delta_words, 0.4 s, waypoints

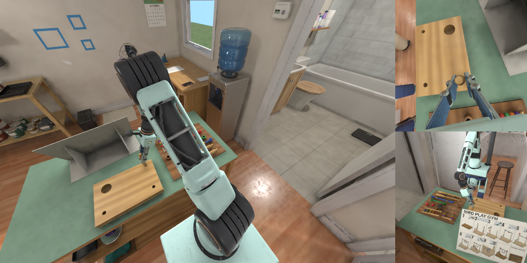R -313 636 424, -33 91 -25, -60 1 80, 22. Base. Camera 751, 0 70 71, 100 0 0

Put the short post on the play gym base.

R down 10 tipaway 0 close 11 B500500500
